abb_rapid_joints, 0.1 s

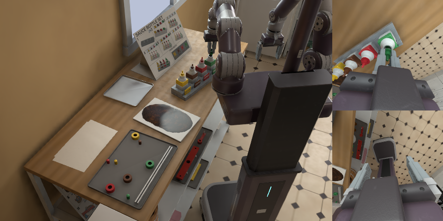R joints -18 11 14 127 0 29 18, 335 -101 262, 0 0 -100, 0 -100 0, 94. L joints -7 55 17 57 0 51 7, 579 124 156, -1 0 -100, 0 -100 0, 15. Torso joints 878. Base. Camera -969 575 1165, 73 -9 -68, -12 -99 0
T_ROB_R: MoveAbsJ [-17.9,10.6,14.3,126.6,-0.1,28.6,18.0], vmax, fine, tool0;
T_ROB_R: g_MoveTo 94.0;
T_ROB_L: MoveAbsJ [-7.1,55.4,17.2,56.8,0.3,51.2,6.6], vmax, fine, tool0;
T_ROB_L: g_MoveTo 14.5;
Set_torso [878.2];
Set_base [0.0,0.0,0.0];

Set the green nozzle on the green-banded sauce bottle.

T_ROB_L: MoveAbsJ [-7.1,56.2,17.1,56.2,0.3,51.0,6.6], vmax, fine, tool0;
T_ROB_L: g_MoveTo 0.0;
Set_base [0.1,0.1,0.0];
